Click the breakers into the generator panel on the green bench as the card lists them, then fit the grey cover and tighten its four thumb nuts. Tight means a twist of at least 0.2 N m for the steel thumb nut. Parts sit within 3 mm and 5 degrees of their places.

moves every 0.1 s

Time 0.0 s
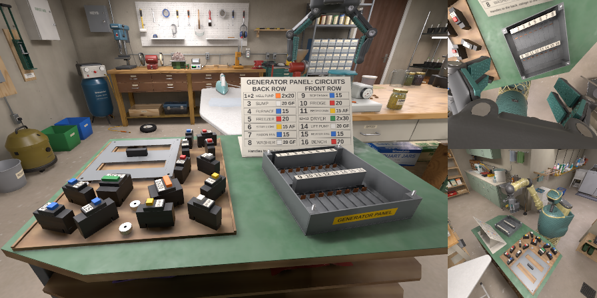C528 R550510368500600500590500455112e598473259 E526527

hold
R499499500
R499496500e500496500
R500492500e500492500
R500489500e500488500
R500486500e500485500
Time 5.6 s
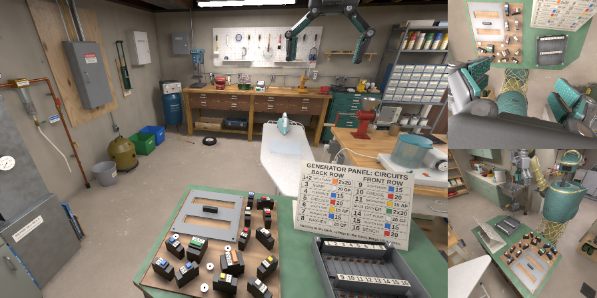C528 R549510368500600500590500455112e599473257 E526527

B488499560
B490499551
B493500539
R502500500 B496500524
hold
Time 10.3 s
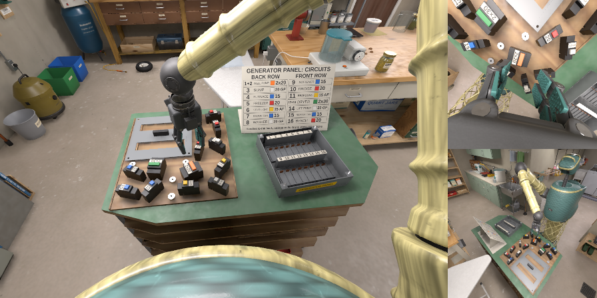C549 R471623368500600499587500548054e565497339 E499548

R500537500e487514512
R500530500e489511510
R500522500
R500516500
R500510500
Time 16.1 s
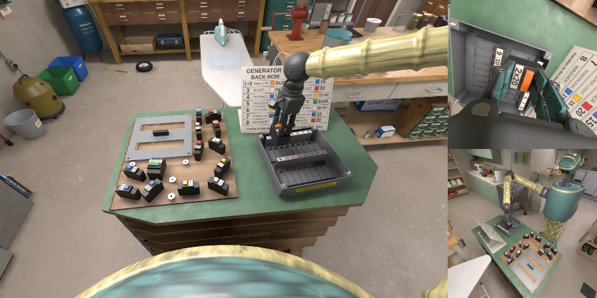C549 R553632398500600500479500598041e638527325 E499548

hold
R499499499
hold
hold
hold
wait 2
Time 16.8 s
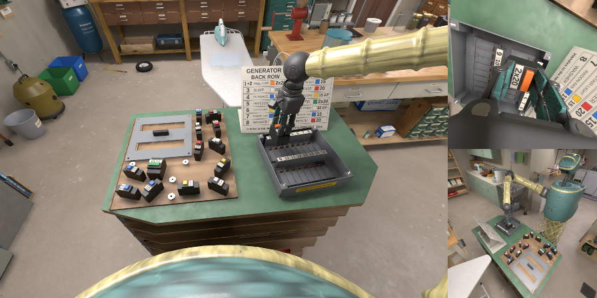C549 R553632398500600500479500598041e637527325 E499548

R501509500
R503519500500501499500
R502526500e499511507
R501527500500501500500
R500526499
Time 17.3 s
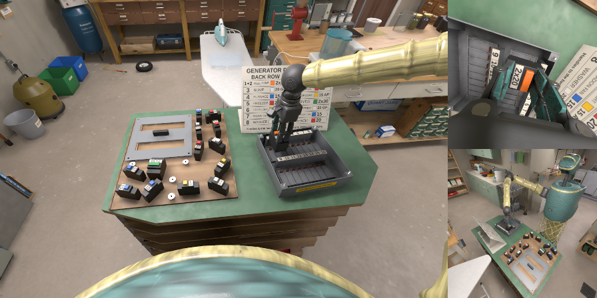C549 R554643398500600500480500598041e637531328 E499548

R499522499
R499518499
R500513500
R500510500e501508503
R500510499
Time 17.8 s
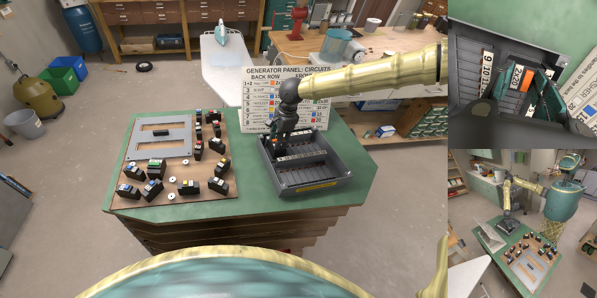C549 R554653398500600500480500598041e635535331 E499548

R500511500
R499511500
R500511500
R500510500
R500504500
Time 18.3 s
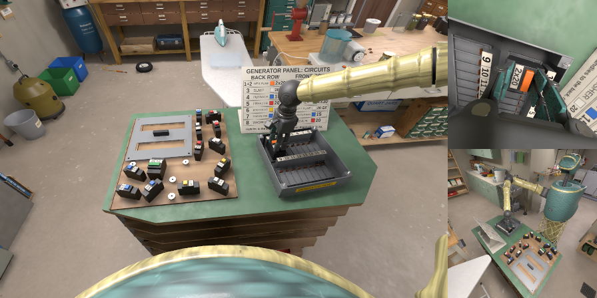C548 R554655398500600500480500598041e635536332 E499548

R500498500
R500497500
hold
hold
R499499499
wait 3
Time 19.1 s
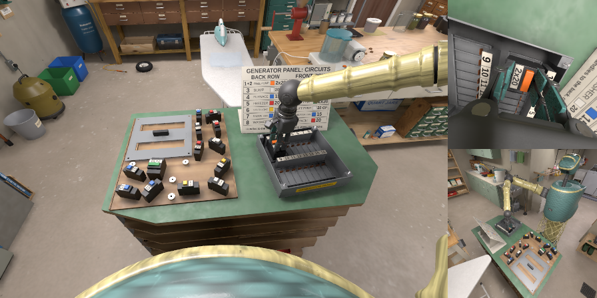C549 R554654397500600500480500598041e635535331 E499548

R500499499500500500512
hold
hold
hold
R499497500
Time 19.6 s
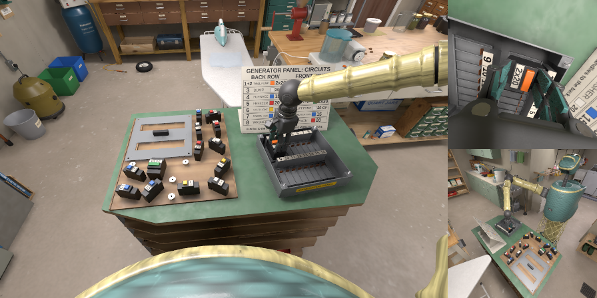C549 R554654397500600500480500598053e635535331 E499548

R498490500
R496481498500498500500
R492473494500496500500e502490493
R485472490500494500500
R476482484500490500500
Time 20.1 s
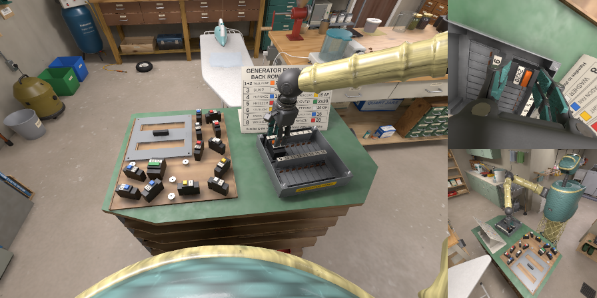C549 R549642394500600501473499596053e635530329 E499548

R467493478500486500500
R459499471499483500500e482495512
R452499466499479500500e478496515
R446500462500476500500e472495519
R443500460500476500500e466494521
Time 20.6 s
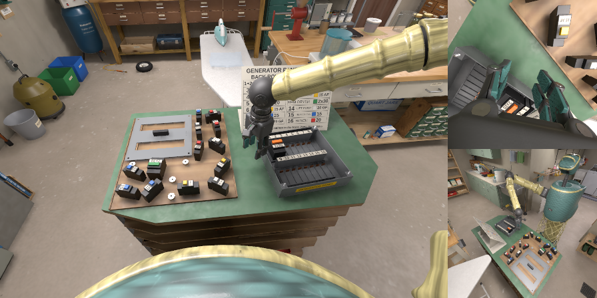C549 R524642376500600501439500579053e624526335 E499548

R444501461499476500500e464493521
R448502464499477501500e462497520
R455505468500480501500e465499519
R464507473500484501500e469501516
R472507481499488501500e475503513
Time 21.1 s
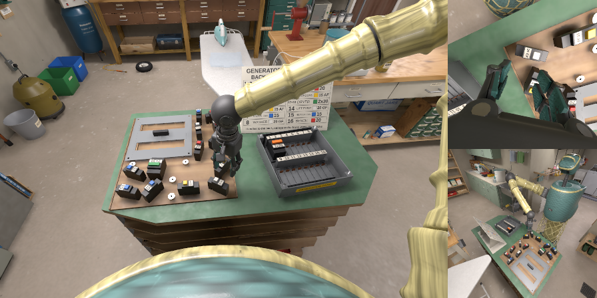C549 R499644359500600500414500551053e603524346 E499548

R480507486499492500500e482505510
R488505492500495500500
R494503496
hold
hold
hold
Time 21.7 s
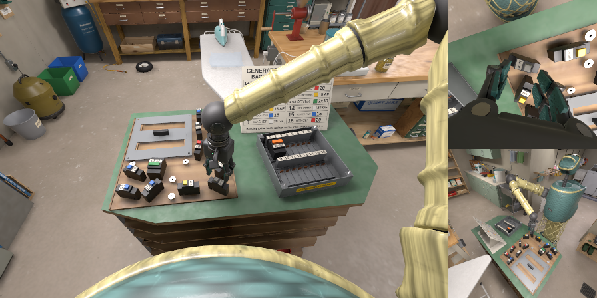C549 R495646355500600500411500545053e597525349 E499548

hold
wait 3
R501510500
R501520500500501500500
R500522500
R500518499500501500500e498513507
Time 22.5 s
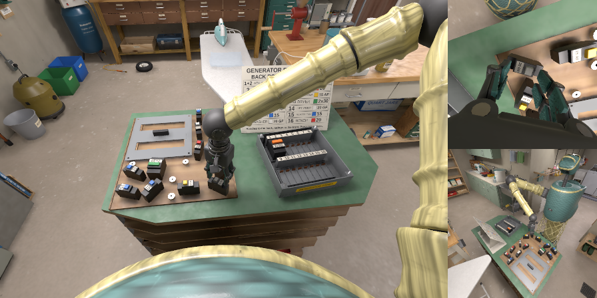C549 R495652355500600500411500546053e595528351 E499548

R500510499e501509504
Re501502501
hold
R499499500500500500477
R500500500
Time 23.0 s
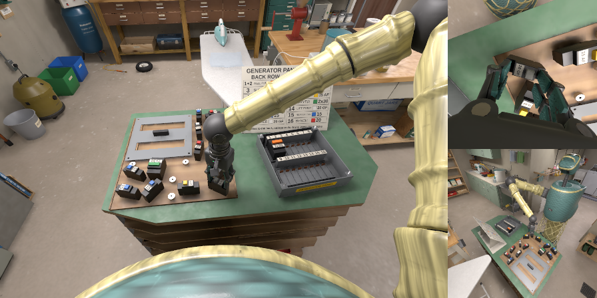C549 R495655355500600500412500547050e595530352 E499548

hold
hold
hold
hold
R500494500
R500485500
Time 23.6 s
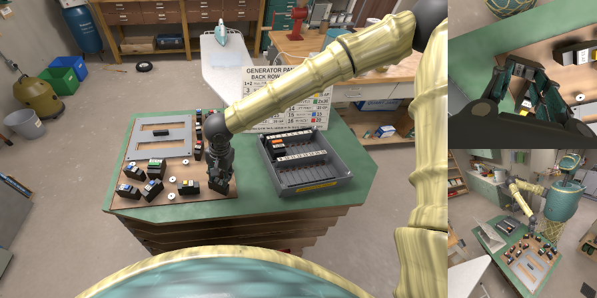C549 R495654355500600500412500547041e596530352 E499548

R499469500
R500455500e513477484
R504451502500501500500e519479482
R509456505499503500500e521482481
R517470511499506500500e522488483
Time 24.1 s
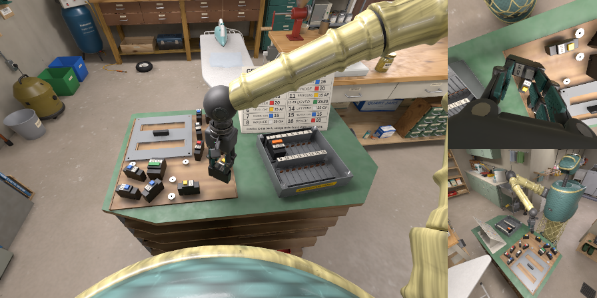C549 R497632357500600500413500548041e603519343 E499548

R525485516500509500500e526495484
R534494522500513500500e531502484
R543498527500516500500e535506482
R552499532500518500500e538507479
R557500535500520499500e539508477
